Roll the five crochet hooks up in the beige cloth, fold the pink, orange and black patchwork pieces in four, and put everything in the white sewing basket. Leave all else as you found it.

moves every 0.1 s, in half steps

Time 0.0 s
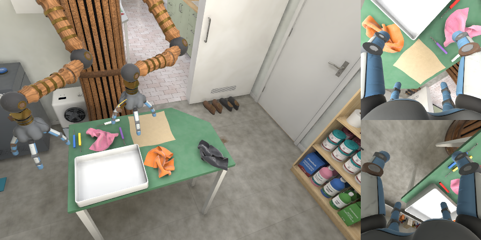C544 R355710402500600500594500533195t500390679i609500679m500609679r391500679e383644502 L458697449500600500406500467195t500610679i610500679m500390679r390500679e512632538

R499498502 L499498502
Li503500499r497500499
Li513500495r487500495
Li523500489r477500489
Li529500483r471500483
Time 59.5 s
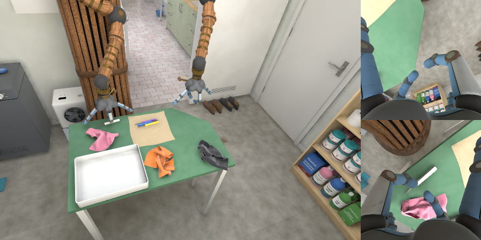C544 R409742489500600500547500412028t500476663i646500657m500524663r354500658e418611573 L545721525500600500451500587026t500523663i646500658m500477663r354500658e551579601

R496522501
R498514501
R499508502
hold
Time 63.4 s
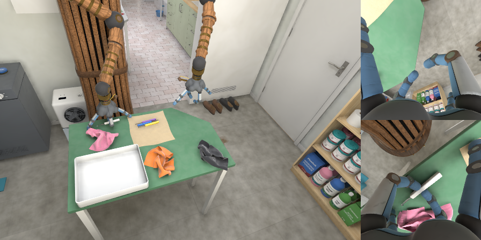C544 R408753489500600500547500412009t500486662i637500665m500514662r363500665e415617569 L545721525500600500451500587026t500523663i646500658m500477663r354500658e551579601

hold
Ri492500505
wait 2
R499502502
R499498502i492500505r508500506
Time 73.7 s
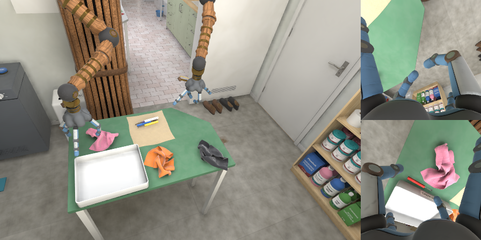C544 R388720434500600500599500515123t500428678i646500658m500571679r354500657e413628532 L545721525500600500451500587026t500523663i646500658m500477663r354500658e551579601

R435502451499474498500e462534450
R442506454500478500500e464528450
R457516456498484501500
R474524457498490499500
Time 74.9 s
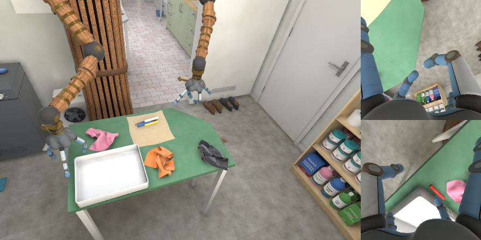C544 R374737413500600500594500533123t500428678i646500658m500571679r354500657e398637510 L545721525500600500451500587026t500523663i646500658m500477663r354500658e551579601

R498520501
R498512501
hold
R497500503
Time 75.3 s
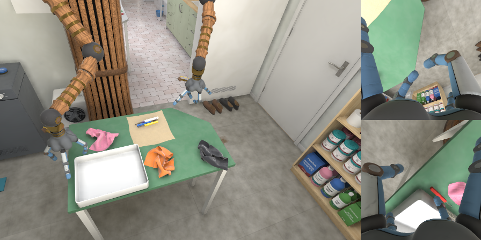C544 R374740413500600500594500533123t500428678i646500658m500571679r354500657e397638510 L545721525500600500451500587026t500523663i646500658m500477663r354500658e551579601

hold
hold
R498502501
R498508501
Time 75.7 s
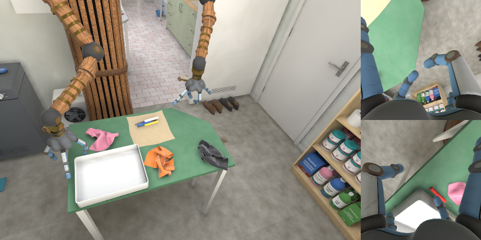C544 R374740413500600500594500533123t500428678i646500658m500571679r354500657e396638510 L545721525500600500451500587026t500523663i646500658m500477663r354500658e551579601

R497514503
R497520503
R497520503
R499518502
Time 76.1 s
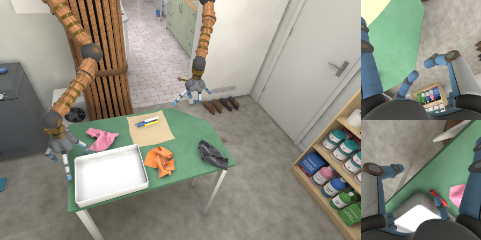C544 R374744414500600500594500533123t500428678i646500658m500571679r354500657e395639510 L545721525500600500451500587026t500523663i646500658m500477663r354500658e551579601

R499516502e500498492
R496512501
R496506501
R498506501
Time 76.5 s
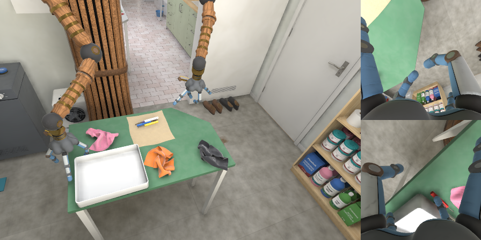C544 R374746414501600500594499533123t500428678i646500658m500572678r354500657e394639508 L545721525500600500451500587026t500523663i646500658m500477663r354500658e551579601

R498506501
hold
Rm499501501
hold
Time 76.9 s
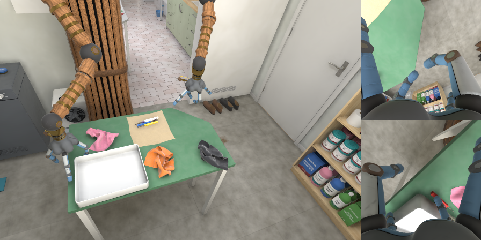C544 R374746414502600501594498533123t500428678i646500658m501571678r354500657e394639508 L545721525500600500451500587026t500523663i646500658m500477663r354500658e551579601

hold
R495504503
R491504505
R488504508
R482504509
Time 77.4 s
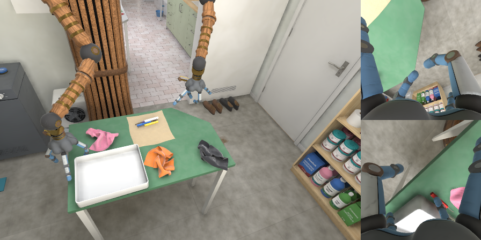C544 R373746414502600500594498533125t500429678i646500658m498574679r354500657e394639509 L545721525500600500451500587026t500523663i646500658m500477663r354500658e551579601

R476504513m501498501
R473504514m502498501
R471506514m502497501
R471506514m502496501
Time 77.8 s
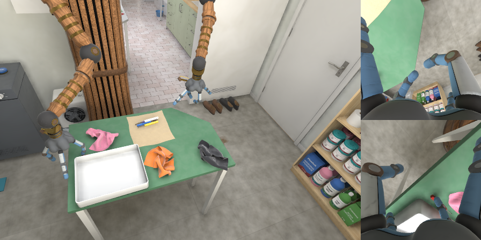C544 R368746417502600500594498533126t500429678i646500658m499575679r354500657e393641511 L545721525500600500451500587026t500523663i646500658m500477663r354500658e551579601

R472504512m503495501
R474504511m501497500
R475500513m500500499e500502506
R475498513
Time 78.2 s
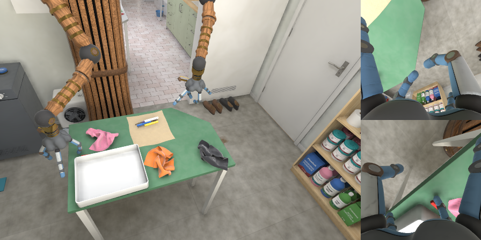C544 R363747419501600500594499533122t500429678i646500658m501570679r354500657e391642513 L545721525500600500451500587026t500523663i646500658m500477663r354500658e551579601

R475498513
R475498513
R476498511
R481500507
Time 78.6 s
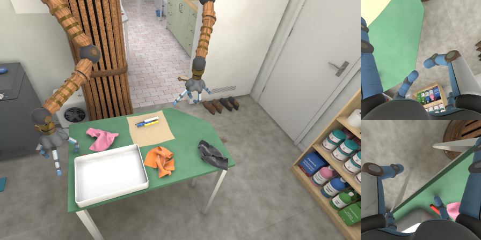C544 R357747421500600500594500533123t500429678i646500658m500571679r354500657e390644514 L545721525500600500451500587026t500523663i646500658m500477663r354500658e551579601

R487500506
R491500505
hold
R497500503
hold
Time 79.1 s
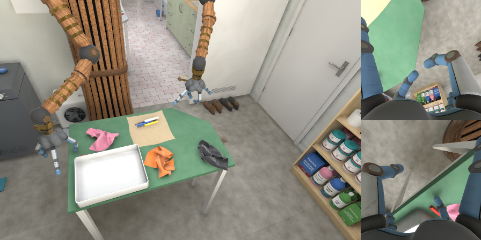C544 R356747422500600500594500533123t500429678i646500658m500571679r354500657e389644515 L545721525500600500451500587026t500523663i646500658m500477663r354500658e551579601

hold
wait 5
R498496501
R500488500
R502478501
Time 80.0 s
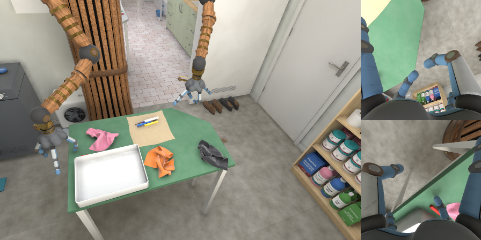C544 R357745422500600500594500533123t500429678i646500658m500571679r354500657e390644515 L545721525500600500451500587026t500523663i646500658m500477663r354500658e551579601

R504470501
R506466498e518488499
R508464498e520486497
R513468501
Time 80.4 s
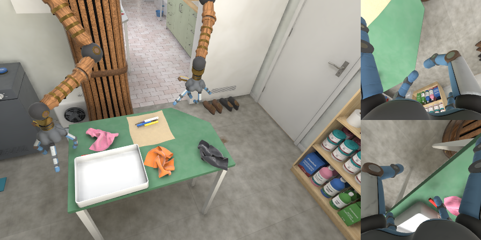C544 R358738421500600500594500533123t500429678i646500658m500571679r354500657e393642516 L545721525500600500451500587026t500523663i646500658m500477663r354500658e551579601

R519474501
R532482502
R542490503500498500500
R551496505e523486508
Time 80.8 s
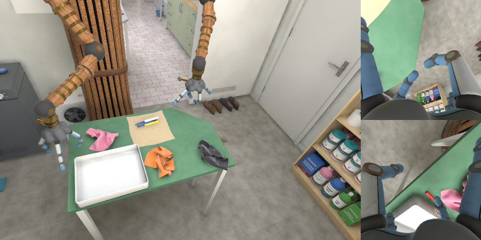C544 R367735422500600500594500534123t500429678i646500658m500571679r354500657e396640518 L545721525500600500451500587026t500523663i646500658m500477663r354500658e551579601

R555498506e525484508
R557498505500498500500e521484509
R557500505
R555500506
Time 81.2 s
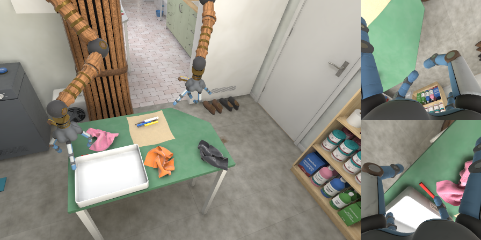C544 R380735423500600500594500535123t500429678i646500658m500571679r354500657e401637521 L545721525500600500451500587026t500523663i646500658m500477663r354500658e551579601

R555498506500498500500
R557498505e520486505
R553500504e519484501
R545504505e513490501
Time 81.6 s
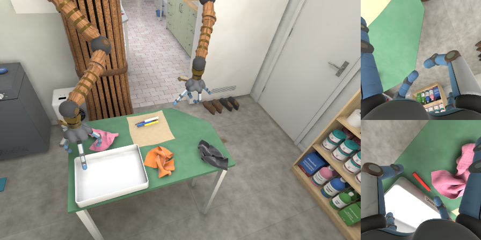C544 R392735424500600500593500536123t500429678i646500658m500571679r354500657e404634522 L545721525500600500451500587026t500523663i646500658m500477663r354500658e551579601

R536510503499498498500e506494498
R519518503e501500496
R505524503
R497526503
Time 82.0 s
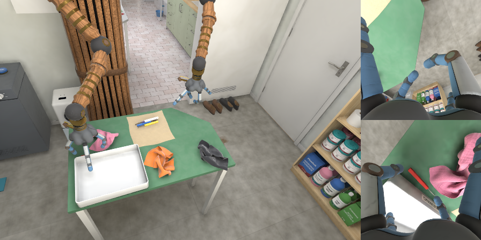C544 R396740424500600500593500536123t500429678i646500658m500571679r354500657e405634522 L545721525500600500451500587026t500523663i646500658m500477663r354500658e551579601

R497522503
R498516501
R498510501
R498504501
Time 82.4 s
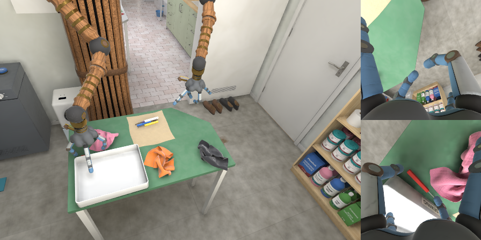C544 R396743424500600500593500536123t500429678i646500658m500571679r354500657e403636521 L545721525500600500451500587026t500523663i646500658m500477663r354500658e551579601

hold
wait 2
R496504501t500501500m500499500
R496508501t500504500i498500502m500494500r503500502
R494512502500502500500t500502500i501500500m500498500r501500500
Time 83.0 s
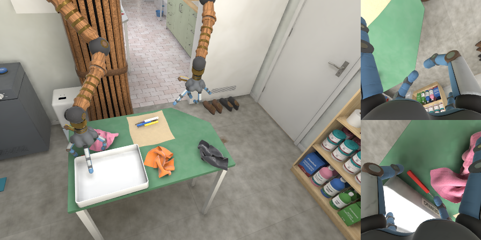C544 R396744424500600500593500536121t500430678i645500658m500570679r355500658e403636521 L545721525500600500451500587026t500523663i646500658m500477663r354500658e551579601

R494516502t500502500m500497500
R496518501t500506500i498500502m500493500r502500502
R496518499t500501500i500499500m500499500r499500500
R496514499i501500499m500501500r499500499e499498488
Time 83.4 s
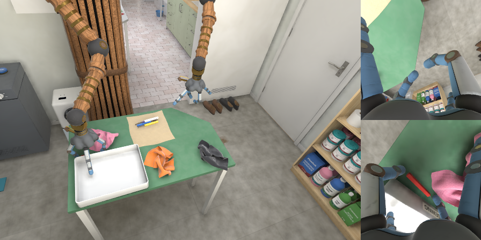C544 R395748424500600500593500536110t500434678i645500659m500565679r356500659e401637520 L545721525500600500451500587026t500523663i646500658m500477663r354500658e551579601

R498508501
R499504502i501500499r499500499
R499504502
Rm499503501
Rt500500501i502500498m499504501
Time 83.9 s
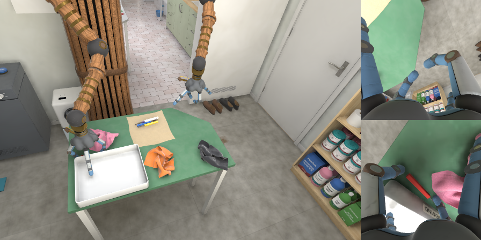C544 R395749424500600500593500536113t500433679i644500659m500566678r354500657e401637519 L545721525500600500451500587026t500523663i646500658m500477663r354500658e551579601

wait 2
R499506502t500505500i502500498m499495501
Rt500511500m500489501
Rt500512500m500488501
R496506501t500512500m500488500
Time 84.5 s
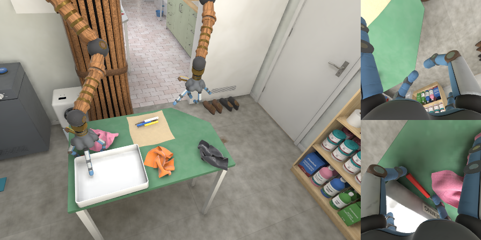C544 R395749424501600500593500536105t500438679i643500660m500563679r354500657e401637519 L545721525500600500451500587026t500523663i646500658m500477663r354500658e551579601

Rt500503499i502500498m500496499r501500501
Rt500506498i499500500m500491498r505500504
Rt500509498i495500504m500488498r507500506
Ri492500506r508500506
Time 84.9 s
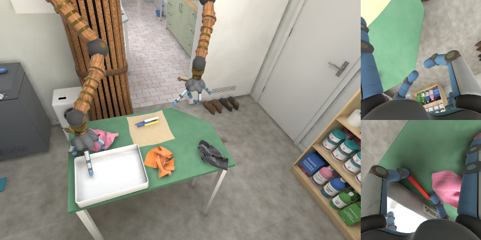C544 R395749424500600500593500536085t500447677i639500664m500552677r358500660e401637519 L545721525500600500451500587026t500523663i646500658m500477663r354500658e551579601

Ri493500505r508500506
Rt500510498i496500503m500487497r508500506
Rt500510497m500491498r508500505
Rt500507497i504500497m500495499r508500505
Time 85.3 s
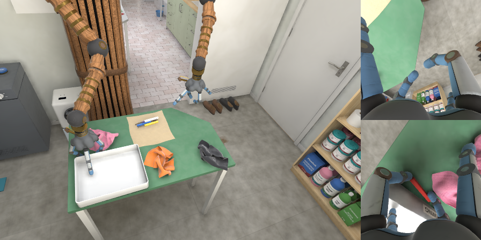C544 R395750424500600500593500536061t500458676i629500671m500539675r367500667e401637519 L545721525500600500451500587026t500523663i646500658m500477663r354500658e551579601

Rt500502499i506500496m500501501r507500504
Rt500499500i507500495r500500501
Rt500491505i512500490m499512504r486500490
Rt500487504i509500493m499518504r485500489
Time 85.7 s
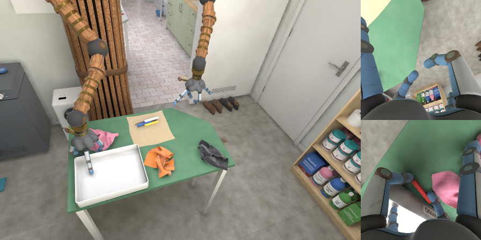C544 R395750424500600500593500536061t500459675i635500667m500539676r369500669e401637519 L545721525500600500451500587026t500523663i646500658m500477663r354500658e551579601

Ri507500495m499520504r485500489
Rt500490502i506500495m500517503
R498500501t500493502i505500495m500514503
R498500501i506500495
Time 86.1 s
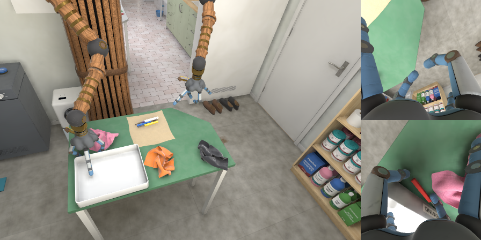C544 R395749424500600500593500536088t500447679i642500661m500555679r354500657e401637519 L545721525500600500451500587026t500523663i646500658m500477663r354500658e551579601

hold
Rm500505502
Rm500503501
Rt500500501
R497498503t500508500m500494500
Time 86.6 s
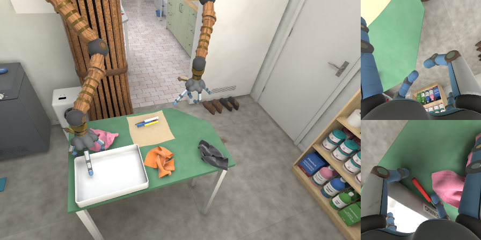C544 R395749424501600500593499536093t500445680i646500658m500558680r354500657e401637519 L545721525500600500451500587026t500523663i646500658m500477663r354500658e551579601

R499492502t500513494m500487497
R499482502t500515490m500485495
R497468503t500511488m500486491
R497460503t500510489m500490490
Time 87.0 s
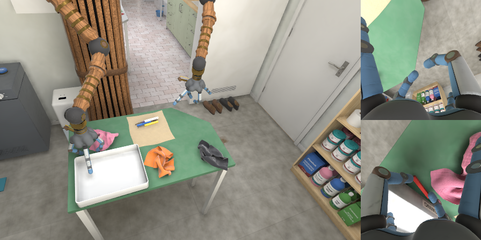C544 R395744424500600500593500536059t500462669i646500658m500541673r354500657e402636521 L545721525500600500451500587026t500523663i646500658m500477663r354500658e551579601

R499458502t500511493m500488488e516486506
R499458504t500509496m500489492e518484505
R500458506m500489495e516486506
R502462514505500503500m500491498e516488506
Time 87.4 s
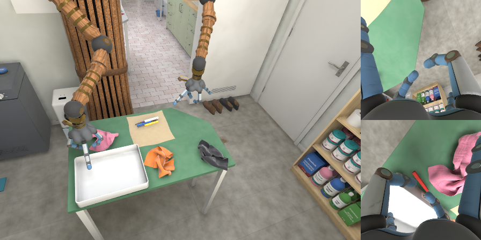C544 R396736425500600500593500536038t500472663i646500658m500530664r354500657e406633523 L545721525500600500451500587026t500523663i646500658m500477663r354500658e551579601

R505468526509500504500t500502500
R508472537516502504500t500503500
R511476547519502507500t500504500
R512478551521500507500t500494501
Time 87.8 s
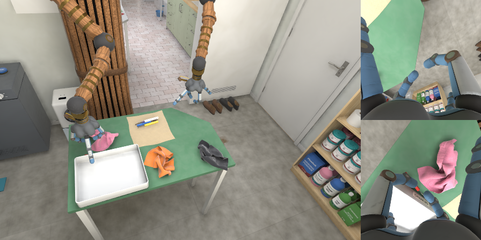C544 R398729434496599511594500535029t500475663i646500658m500524663r354500657e409631526 L545721525500600500451500587026t500523663i646500658m500477663r354500658e551579601

R512480553521500507500t500501500e518482499
R512478553521502509500
R514478552523502508500
R512480553522500506500
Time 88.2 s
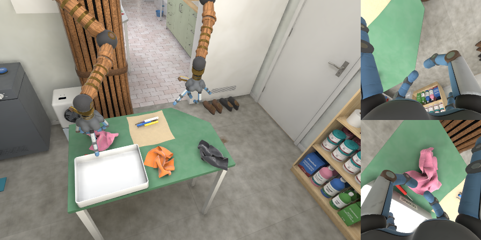C544 R401724446490596526594500534028t500476663i646500658m500524663r354500657e412628527 L545721525500600500451500587026t500523663i646500658m500477663r354500658e551579601

R512480553521500507500
R511486549519502507500
R511494542516502506500e511488495
R509506533511500503500
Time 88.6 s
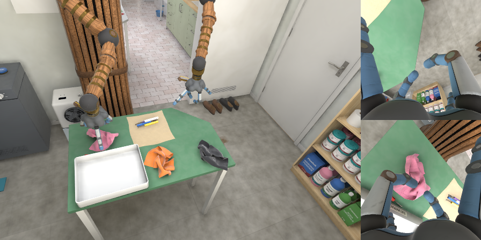C544 R404722456486592538594500533028t500476663i646500658m500524663r354500657e415625528 L545721525500600500451500587026t500523663i646500658m500477663r354500658e551579601

R508518523507500502500
R504526514
R502528506
R499528504
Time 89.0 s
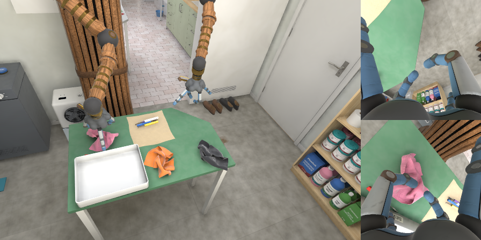C544 R405727458485591540594501533028t500476663i646500658m500524663r354500657e414626528 L545721525500600500451500587026t500523663i646500658m500477663r354500658e551579601

R497526503
R496524501
R498520501
R498516501
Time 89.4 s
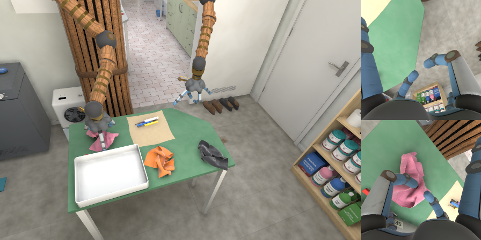C544 R405733458485591540594501533028t500476663i646500658m500524663r354500657e412628526 L545721525500600500451500587026t500523663i646500658m500477663r354500658e551579601

R498512501
hold
hold
R498500501
R498504501e504494493
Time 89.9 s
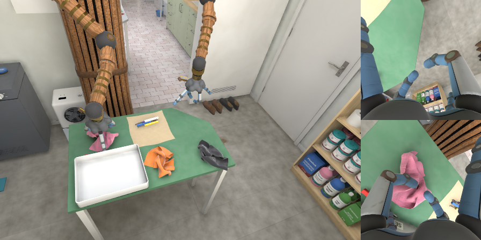C544 R405734458485591540594501533028t500476663i646500658m500524663r354500657e411629526 L545721525500600500451500587026t500523663i646500658m500477663r354500658e551579601

R496506501
R499508502
R496508501
R494506500
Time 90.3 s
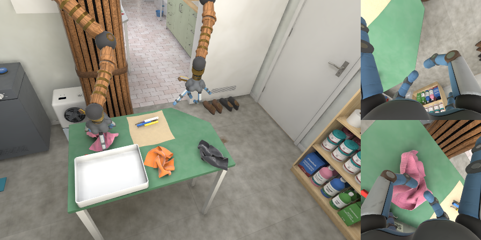C544 R405736458485591540594501533028t500476663i646500658m500524663r354500657e411629525 L545721525500600500451500587026t500523663i646500658m500477663r354500658e551579601

R492504500
R487502499
R483500498
R479500499
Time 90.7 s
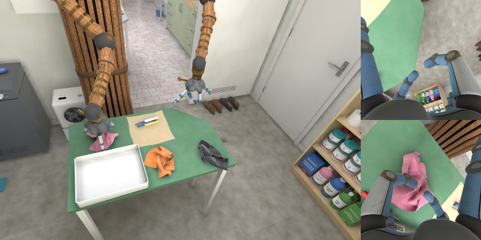C544 R403737458485591540594501533028t500476663i646500658m500524663r354500657e410630525 L545721525500600500451500587026t500523663i646500658m500477663r354500658e551579601

R479500499
R479500499
R479498499
R479498499
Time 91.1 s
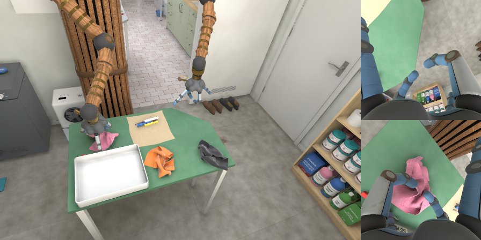C544 R399737457486591539594501533028t500476663i646500658m500524663r354500657e409631525 L545721525500600500451500587026t500523663i646500658m500477663r354500658e551579601

R479500499
R479500499
R479498499
R479500499
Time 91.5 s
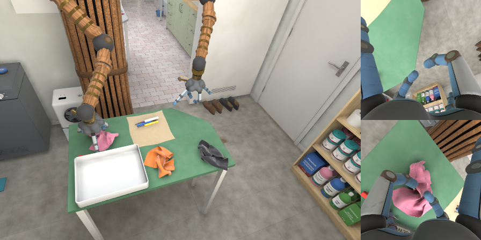C544 R395737457486591539594501533028t500476663i646500658m500524663r354500657e408632525 L545721525500600500451500587026t500523663i646500658m500477663r354500658e551579601

R479500499e500500492
R479498499
R481498499
R479500499
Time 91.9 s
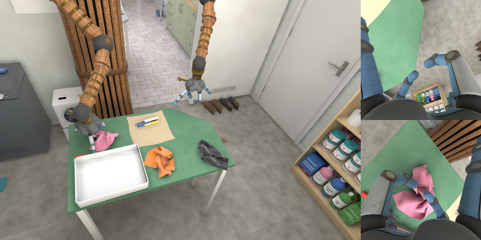C544 R391737456486591539594501533028t500476663i646500658m500524663r354500657e407633524 L545721525500600500451500587026t500523663i646500658m500477663r354500658e551579601

R479500499
R481500499
R485500500
R490500501
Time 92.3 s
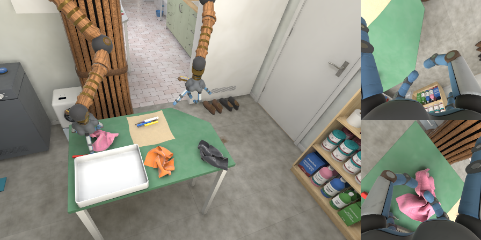C544 R387737456486591539594501533028t500476663i646500658m500524663r354500657e406634524 L545721525500600500451500587026t500523663i646500658m500477663r354500658e551579601

Rr501500501
hold
hold
R498496501
R496492499
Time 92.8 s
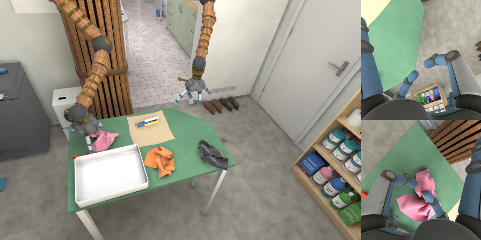C544 R387737456486591539594501533028t500476663i646500658m500524663r354500657e406634524 L545721525500600500451500587026t500523663i646500658m500477663r354500658e551579601

R493488496
R490486492
R480490489
R473496484
